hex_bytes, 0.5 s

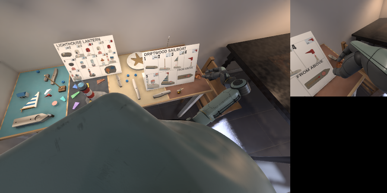R 444 633 510, -53 71 47, 67 1 74, 16, tips 20 32 149, 20 81 150, 8 52 90, -13 48 80. Base. Head 53 63. Camera 788, 0 89 46, 100 0 0

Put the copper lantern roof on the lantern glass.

5B6A128A76E483B900DC2800800800800800800800800800800800800800800800800800
